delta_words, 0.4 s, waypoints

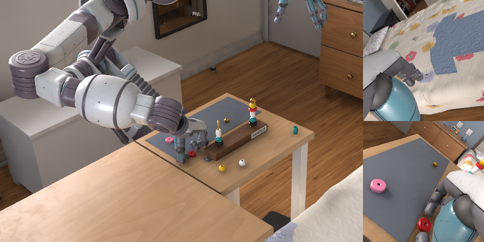R -40 1059 1519, 3 100 3, 63 -5 77, 19, tips 24 30 133, 25 86 136, 9 54 92. L 329 789 1863, 0 100 0, -88 0 48, 119, tips 22 14 152, 30 -130 154, 6 -130 154. Camera 1058, -4 52 85, 100 7 0

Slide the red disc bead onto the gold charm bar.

R down 3 cw 1 close 6t500505500i501495500m500500500 L right 0
